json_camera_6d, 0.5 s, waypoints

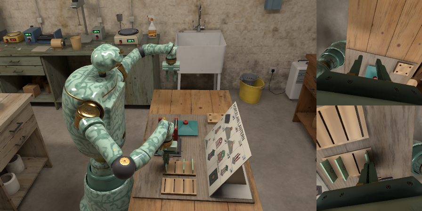R 41 287 1336, 4 85 53, -100 -1 9, 3. L 86 -173 1729, 4 84 54, 100 2 -10, 39. Base. Camera 1839, -4 -85 -53
{"right": {"position": [0.041, 0.287, 1.336], "rotation": [-0.084, 0.528, -0.845, -0.996, -0.010, 0.093], "gripper": 0.003}, "left": {"position": [0.086, -0.173, 1.729], "rotation": [0.091, -0.540, 0.837, 0.995, 0.018, -0.096], "gripper": 0.039}, "base": [0.000, 0.000, 0.000]}

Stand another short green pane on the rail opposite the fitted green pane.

{"right": {"position": [0.032, 0.157, 1.275], "rotation": [-0.084, 0.528, -0.845, -0.996, -0.011, 0.092], "gripper": 0.000}, "left": {"position": [0.086, -0.173, 1.729], "rotation": [0.091, -0.540, 0.837, 0.995, 0.018, -0.096], "gripper": 0.039}, "base": [0.000, 0.000, 0.000]}
